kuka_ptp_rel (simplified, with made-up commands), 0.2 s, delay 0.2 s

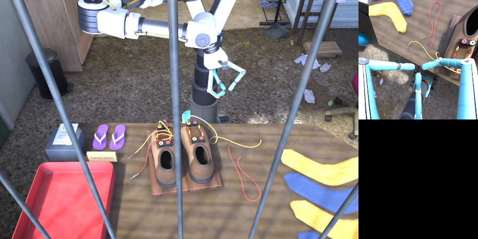R joints 102 44 -101 121 -91 63 4, 427 -12 1023, 18 32 -93, -25 -90 -35, 19, tips 0 -16 168, 14 8 167, -14 8 167. Torso joints 398. Base. Camera 1298 -304 1835, -69 8 -72, 14 99 -2

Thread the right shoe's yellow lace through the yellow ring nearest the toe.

PTP_REL {A1 -1.00, A2 -4.42, A3 -0.01, A4 -3.57, A5 0.22, A6 1.41, A7 -14.07}
GRIP(19.2)
